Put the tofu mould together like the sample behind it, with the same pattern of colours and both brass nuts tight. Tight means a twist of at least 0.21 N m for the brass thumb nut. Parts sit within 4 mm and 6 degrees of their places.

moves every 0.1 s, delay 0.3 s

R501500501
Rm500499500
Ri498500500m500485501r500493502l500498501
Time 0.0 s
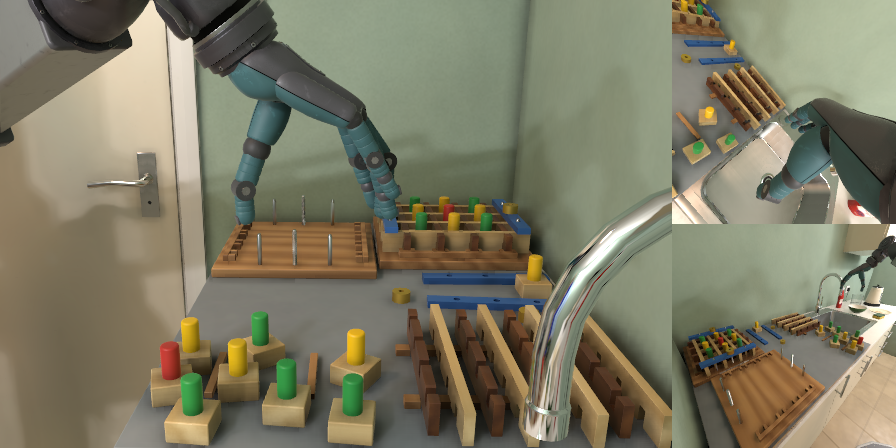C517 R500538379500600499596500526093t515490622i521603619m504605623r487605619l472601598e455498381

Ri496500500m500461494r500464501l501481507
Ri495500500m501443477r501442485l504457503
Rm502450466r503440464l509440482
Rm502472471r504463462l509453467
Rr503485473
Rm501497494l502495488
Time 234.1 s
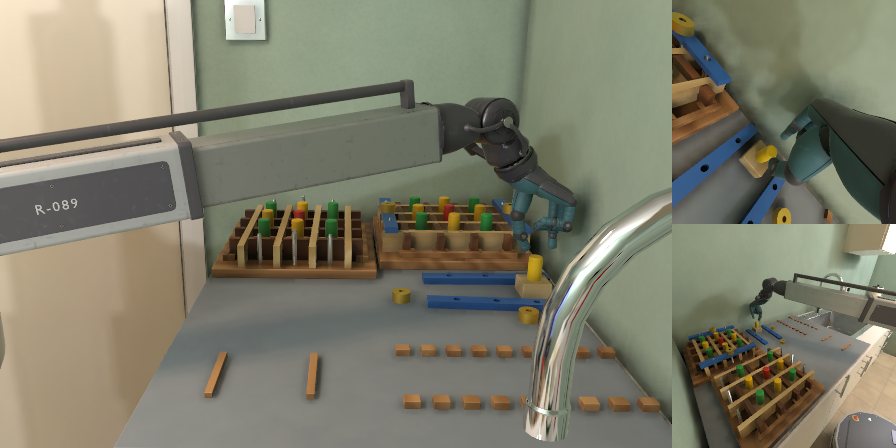C517 R588585494501600499597499525016t515523622i515572623m506537587r491532578l482532570e537538476

R500506499
R501502499
hold
hold
R500500499
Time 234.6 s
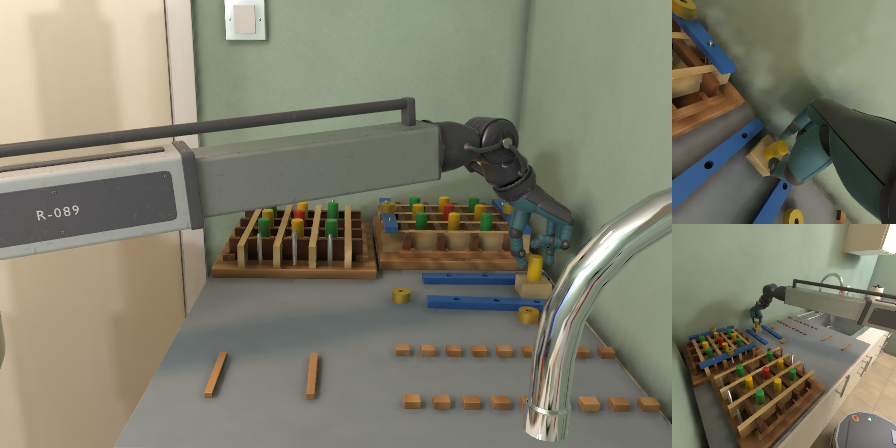C517 R588591494500600500597500525016t515523622i515572623m506537587r491532578l482532570e538543475

Rt500502500i500494500
Rt500506500i501491499
Rt500509500
Rt500510500
Ri500496500
Rt500503499i500498500m500499499r500499499
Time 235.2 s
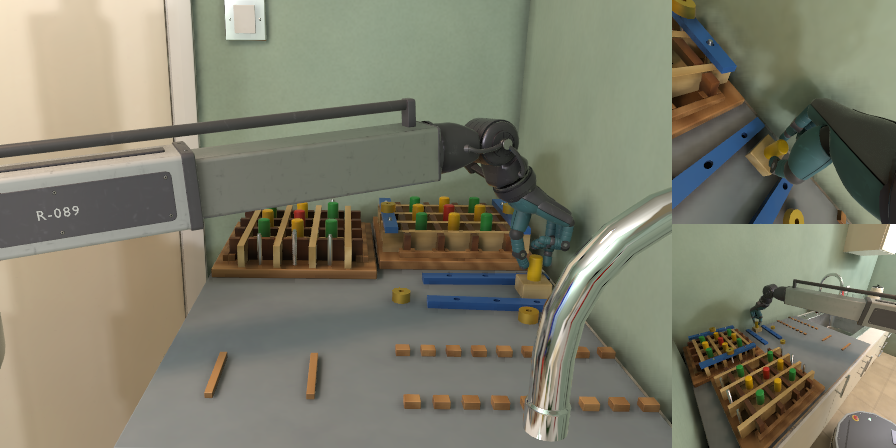C517 R588592494500600500597500525011t515525622i515566623m506537587r491532578l482532570e538543475

Rt501507496i501491498m500498496r500499496l501499497
Rt502512495i502486497l502499496
Rm500498496r500499496
Rt502514495i502486496m500498496r500499496l502500496
R500499500t501517495i502486496m500498496r500499496l501499496
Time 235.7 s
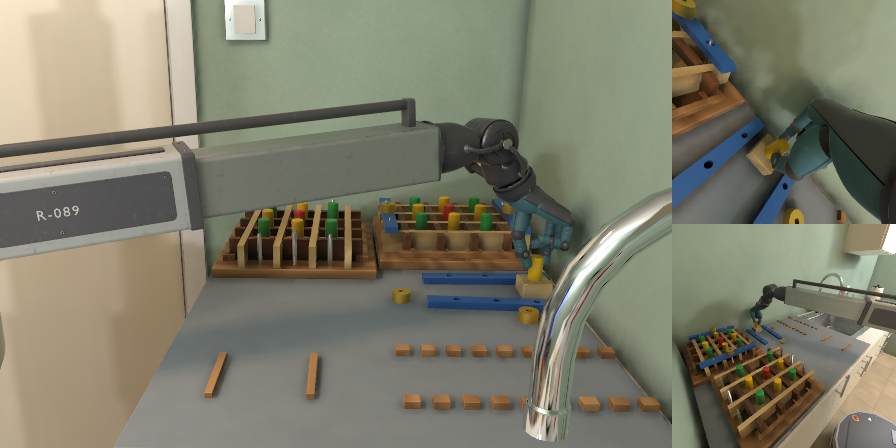C517 R588592494500600500597500525004t515531622i516563622m506535584r491531576l482532568e538543475

R500495500m500499496r500499496l501499496
R500489500t501516495i502485496m500499496r500499496l501499496
R497478501t502515495m500499496r500499496l501500497
R492467504m500499496r500499496l500500497
R480463511m501499496r500499496
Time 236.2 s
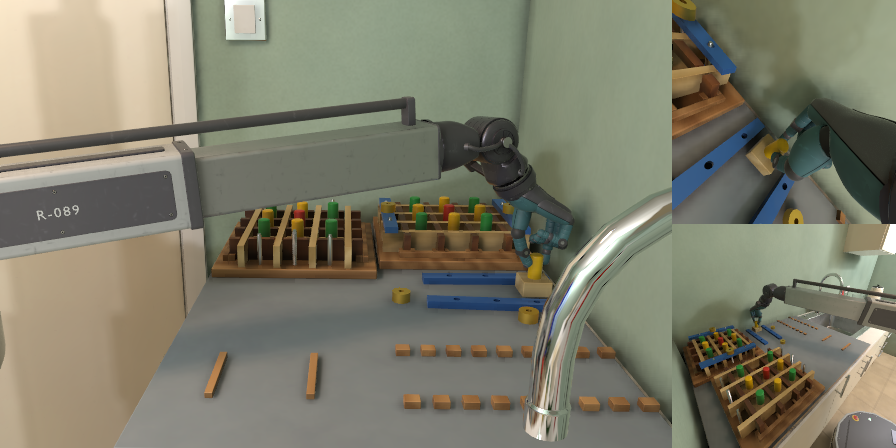C517 R588590494500600500597500525001t515532622i516563622m506533578r492529571l483530562e538543475

R469464518
R460472523m500500497r500500496l500501499
R456479526
R454487527500501500500
R453491528m500501498r500501498
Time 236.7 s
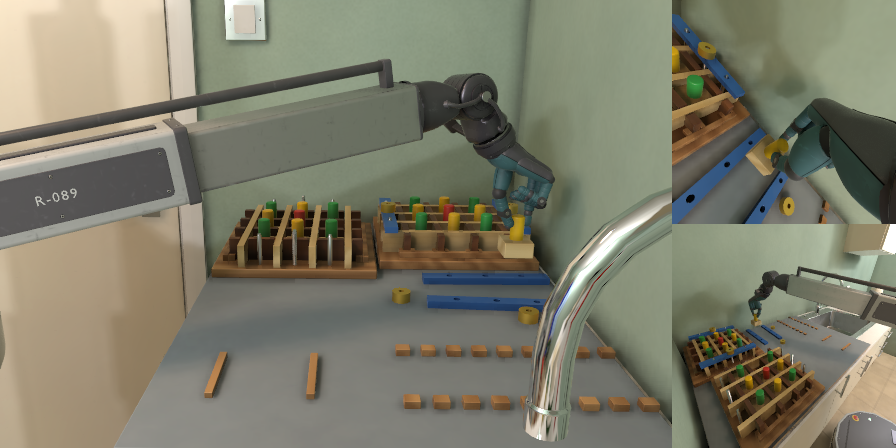C517 R578574500501600500597499525000t515532622i516563622m507532573r492528567l483530558e530530479

R452495528
R452496528
R452498528
R453499528
R453500528
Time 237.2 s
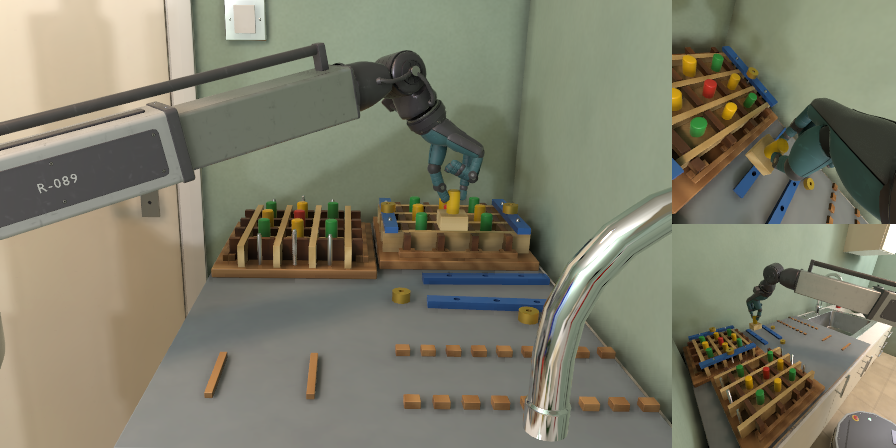C517 R556569513501600499597499524001t515532622i516563622m507533570r492529564l483531557e508524491

R452500528
R452500528
R452500528
R453500528
R454501527
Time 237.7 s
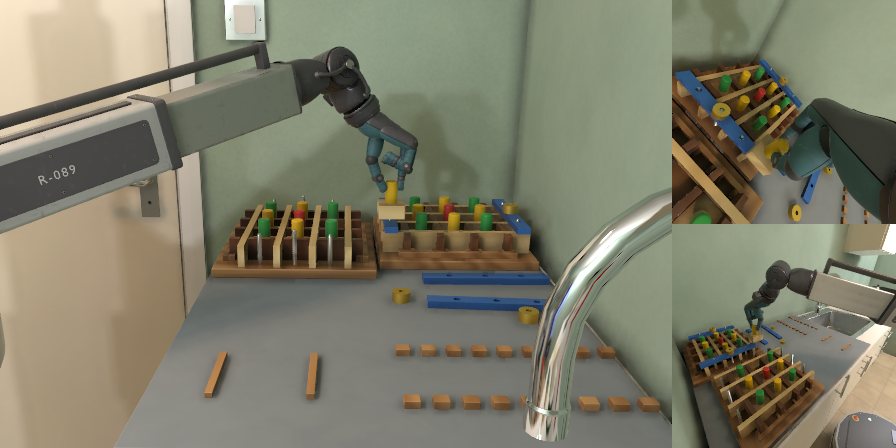C517 R528568530501600500597499524001t515532622i516563622m507533570r492529564l483531557e485524503

R464506522
R475512515500501501500
R488515507
R496514502
R501508499
